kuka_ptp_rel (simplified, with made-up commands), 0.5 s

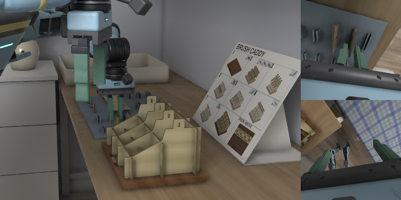R joints 146 54 -89 107 -70 105 -124, 462 -276 1042, 0 1 -100, 1 -100 -1, 110. L joints 135 78 -116 130 84 -79 -16, 383 356 806, 0 1 -100, -92 -38 0, 18. Torso joints 339. Base. Camera 637 -994 1200, -10 96 -24, 99 11 2

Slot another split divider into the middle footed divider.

L: PTP_REL {A1 0.73, A2 0.25, A3 0.82, A4 0.26, A5 1.03, A6 -1.15, A7 -0.15}
L: GRIP(0.0)
